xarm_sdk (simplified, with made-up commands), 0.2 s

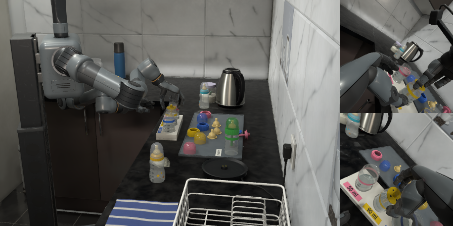R 527 -57 122, 1 1 -100, 100 -8 0, 56, tips 16 10 123, 27 83 125, 6 83 124, -13 41 62. L 428 -19 109, 89 -37 -26, -38 -93 0, 68, tips 16 -4 124, 27 -88 125, 6 -89 125, -13 -40 67. Base. Camera 124 -1929 727, 20 93 -32, 98 -21 -1
right.set_servo_cartesian([527.4, -57.2, 121.6, 179.7, -0.7, 85.1])
right.set_gripper_position(496)
right.move_thumb(16.4, 10.4, 123.4)
right.move_index(26.8, 82.6, 124.5)
right.move_middle(5.6, 83.2, 124.4)
right.move_ring(-13.2, 40.7, 62.2)
left.set_servo_cartesian([428.1, -18.7, 108.9, -179.8, -75.0, -22.4])
left.set_gripper_position(603)
left.move_thumb(16.4, -4.2, 123.5)
left.move_index(27.4, -88.4, 124.7)
left.move_middle(5.6, -89.1, 124.6)
left.move_ring(-13.1, -40.3, 66.7)
base.move(0.0, 0.0, 0.0)

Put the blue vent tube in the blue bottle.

right.set_servo_cartesian([527.4, -57.2, 121.8, 179.7, -0.7, 85.1])
right.set_gripper_position(503)
right.move_thumb(16.5, 10.0, 123.4)
right.move_index(27.2, 83.1, 124.5)
right.move_middle(5.6, 83.8, 124.4)
right.move_ring(-13.3, 40.5, 65.4)
left.set_servo_cartesian([428.1, -18.9, 108.9, -179.7, -75.0, -22.5])
left.move_thumb(16.5, -4.3, 123.5)
left.move_index(27.6, -88.5, 124.7)
left.move_middle(5.6, -89.2, 124.6)
left.move_ring(-13.2, -40.2, 66.0)
base.move(-0.1, 0.0, 0.0)
